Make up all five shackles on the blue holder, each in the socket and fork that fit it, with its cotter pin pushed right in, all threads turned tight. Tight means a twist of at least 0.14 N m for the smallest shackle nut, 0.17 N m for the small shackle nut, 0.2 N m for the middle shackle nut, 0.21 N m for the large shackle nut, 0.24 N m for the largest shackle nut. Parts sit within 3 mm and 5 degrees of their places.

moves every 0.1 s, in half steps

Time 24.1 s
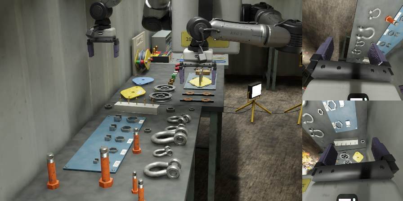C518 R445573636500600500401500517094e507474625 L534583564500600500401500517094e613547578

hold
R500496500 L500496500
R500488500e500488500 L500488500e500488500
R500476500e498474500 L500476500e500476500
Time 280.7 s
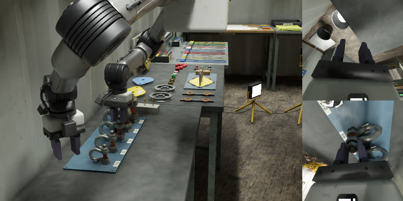C518 R463625587500600500413500550027e493566662 L438608479501600500583499556039e471518418

R500506500500622500500
R500506500500622500500
R500506500500622500500
R500506500500620500500e557536469
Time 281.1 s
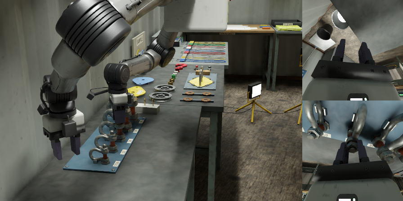C518 R463625587500600500483500598027e505575656 L438608479501600500583499556039e471518418

R500506500500622500500
R500506500500622500500
R500506500500622500500
R500506500500622500500e560530445
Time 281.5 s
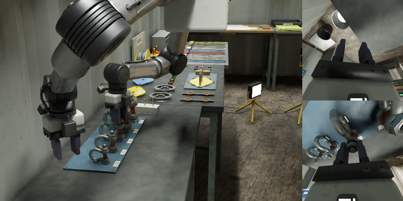C518 R463625587500600500564500577027e518582647 L438608479501600500583499556039e471518418

R500506500500622500500
R500506500500620500500
R500506498500618500500e556520426
R500506500500604500500
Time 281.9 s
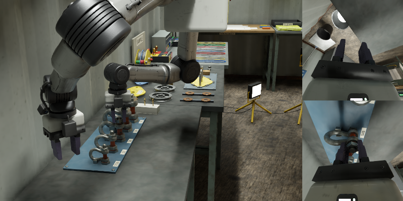C518 R463625587500600500600500501027e529587633 L438608479501600500583499556039e471518418

R500506500500584500500
R500506500500548500500
R500506500500518500500
hold
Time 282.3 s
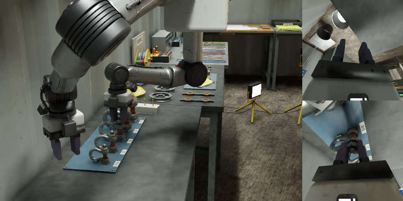C518 R463625587500600500593500463027e534588625 L438608479501600500583499556039e471518418

hold
R500506500500502500512
hold
R500506500500500500500
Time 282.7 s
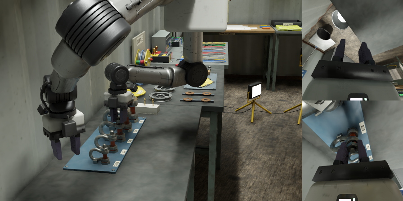C518 R463625587500600500592500462027e535588625 L438608479501600500583499556039e471518418

hold
hold
hold
R500498500500480500500
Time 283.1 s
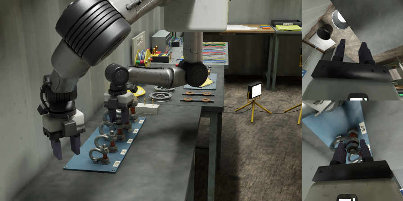C518 R463626587500600500593500463039e535588625 L438608479501600500583499556039e471518418

R500498500500446500500e472494545
R498500500500414500500
R498500502500394500500
R500500500500384500500e444478574
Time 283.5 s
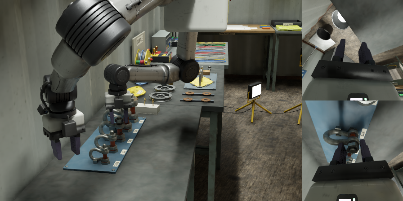C518 R463626586500600500599500517039e527586636 L438608479501600500583499556039e471518418

R500500500500382500500
R500500502500382500500
R500500500498382500500
R500498500498380498500e436466552
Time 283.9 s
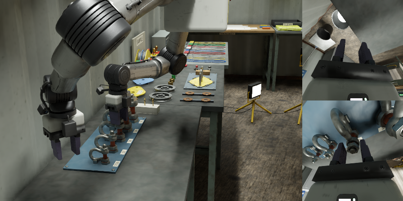C518 R463626587500600500541500591039e515581649 L438608479501600500583499556039e471518418

R500498500500380498500
R500500500500382500500
R500500500500382500500
R500500500500382500500
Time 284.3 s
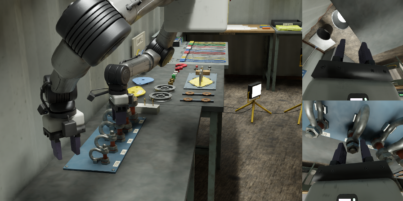C518 R463626587499600501456499590039e503573658 L438608479501600500583499556039e471518418

R498500500500380500500e440458524
R500500500500380498500
R500498502500382498500
R500500500498382500500
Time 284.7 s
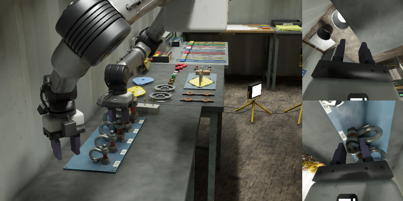C518 R463626587500600500403500524039e491565662 L438608479501600500583499556039e471518418

R500500500498380500500
R500498500500380500500
R500498498500382500500
R500500498500382500500e444454495
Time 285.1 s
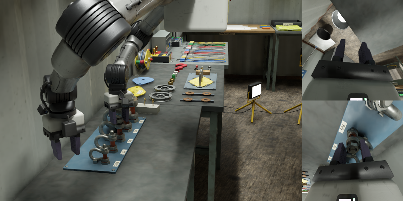C518 R463626586500600499419499442039e480556663 L438608479501600500583499556039e471518418

R498500500500380500500
R498498500500380500500
R500500500500380500500
R502500500500380500500
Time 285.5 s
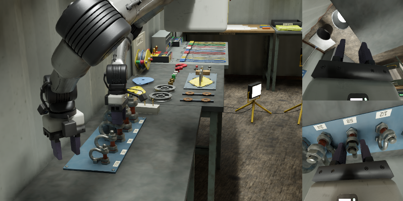C518 R463626586500600500494500400039e469546661 L438608479501600500583499556039e471518418

R500500500500382500500
R500498500500382500500
R500498500500382500500
R500498500500390500500e466464475
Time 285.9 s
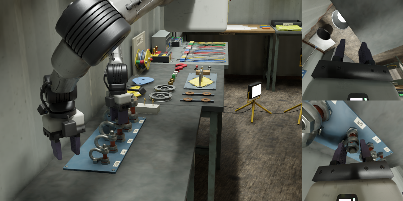C518 R463626587500600500571500430039e459536656 L438608479501600500583499556039e471518418

R500500500500406500500e479478481
R500500500500436498461
R498500500500470500500
R500500500500492500500
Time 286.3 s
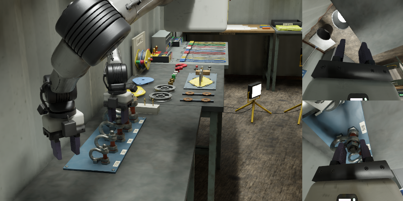C518 R463626587500600500593500463039e455532653 L438608479501600500583499556039e471518418

hold
hold
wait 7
R500500498
hold
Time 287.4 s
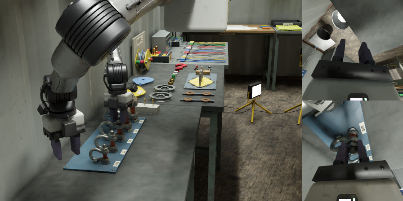C518 R463626587500600500593500462027e455532653 L438608479501600500583499556039e471518418

hold
R500500498500536500500
R500500498500574500500
R500500498500600500500
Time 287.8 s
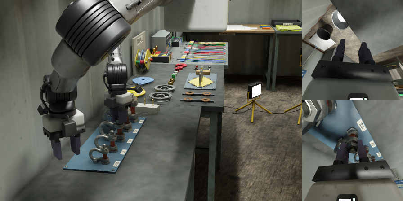C518 R463626587500600500575500433027e458535655 L438608479501600500583499556039e471518418

R500500498500614500500
R500500498498620500500
R500500498498620502500
R500500498498620502500
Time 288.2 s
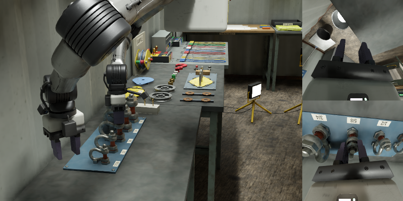C518 R463626586500600500498500400027e468545660 L438608479501600500583499556039e471518418

R500500498500622500500
R500500498498622500500
R500500498498620500500
R500500498498620500500
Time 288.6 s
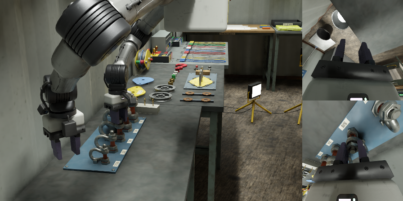C518 R463626586500600500422500437027e479555663 L438608479501600500583499556039e471518418

R500500498500620500500
R500500498500620500500
R500500498498620500500
R500500498498622500500
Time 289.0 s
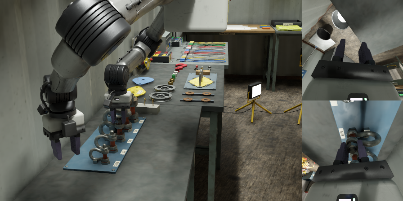C518 R463626586500600500402500519027e490564662 L438608479501600500583499556039e471518418

R500500498500620500500
R500500498500620500500
R500500498498620500500
R500500498498620500500
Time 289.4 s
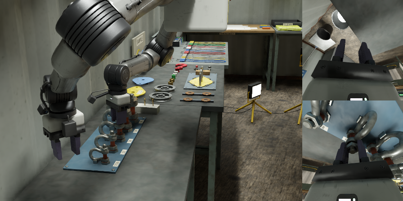C518 R463626587500600501443499582027e502573657 L438608479501600500583499556039e471518418

R500500498498620500500e555536468
R501500496500620500500
R501500496500622500500
R501500496498622502500
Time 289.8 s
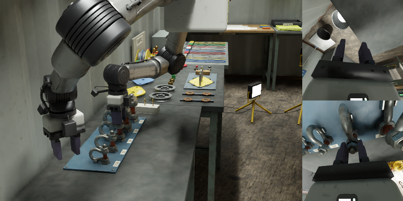C518 R463626587500600501537499593027e514580649 L438608479501600500583499556039e471518418

R500500498498620502500e562528447
R500500498498620502500
R501500496498620500500
R501500496498622500500e556522424
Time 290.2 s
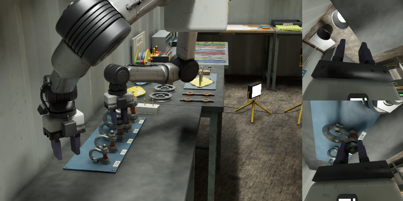C518 R463626587500600500595500532027e527586637 L438608479501600500583499556039e471518418

R501500496500618500500
R500500498500602500500
R500500498500582502512e535504440
R500500498500548500500
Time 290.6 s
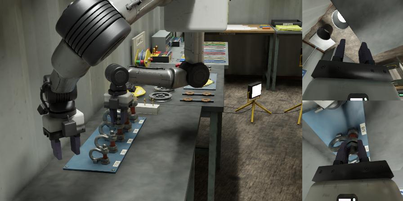C518 R463626587500600501595500470027e536589622 L438608479501600500583499556039e471518418

R500500498498518500500
hold
hold
hold
hold
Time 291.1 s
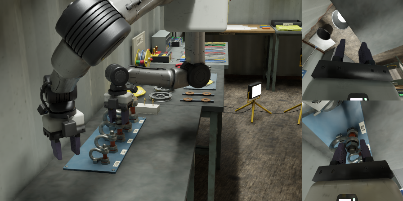C518 R463626586500600500593500462039e537589620 L438608479501600500583499556039e471518418

hold
R500500500500464500500
R500500500500426500500
R498500502502400500500e456492577
